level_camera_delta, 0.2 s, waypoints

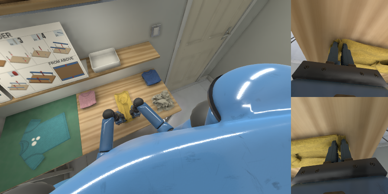R -107 836 279, -25 96 -12, 42 0 -91, 13. L -189 836 244, 25 96 12, -41 0 91, 14. Base. Camera 856, 0 87 49, 100 0 0

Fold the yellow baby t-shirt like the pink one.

R498502504500500500496 L499502503500500500495 B500500500
